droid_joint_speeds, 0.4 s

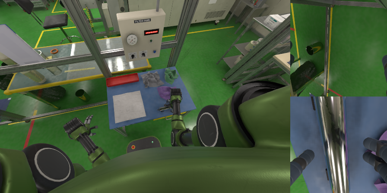R joints 19 -3 90 -9 -113 -21, 397 -337 842, 22 0 -98, 98 0 22, 72, tips 0 -45 146, 12 44 147, -12 44 147. L joints 31 -18 118 -6 -108 -33, 358 360 933, 50 0 -87, -87 0 -50, 126, tips 0 75 145, 12 -74 147, -12 -74 147. Torso joints 767. Base. Camera 94 -15 1753, 45 -11 -88, -23 -97 0

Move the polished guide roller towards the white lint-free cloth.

[-0.03, 0.08, -0.17, -0.02, -0.02, 0.03, 0.43, 0.000, 0.000, 0.000, 0.000, 0.000, 0.000, 0.000, 0.000, 0.000, 0.00, 0.00, 0.00, 0.00, 0.00, 0.00, 0.00, 0.000, 0.000, 0.000, 0.000, 0.000, 0.000, 0.000, 0.000, 0.000, 0.000, 0.000, 0.000, 0.000]
